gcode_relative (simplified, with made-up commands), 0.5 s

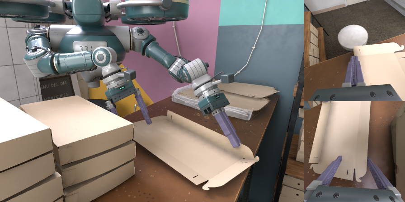R 388 141 41, 21 37 -90, 47 -85 -24, 80. L 523 389 38, 57 33 -75, 50 -87 0, 0. Camera 984 72 307, -94 18 -29, 19 98 1

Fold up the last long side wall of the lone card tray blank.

T1 G91 G1 X1.6 Y1.0 Z5.3 A1.6 B-2.6 C3.5 S79.9
T2 G91 G1 X-7.5 Y-1.9 Z-2.8 A1.3 B-2.4 C3.6 S0.0
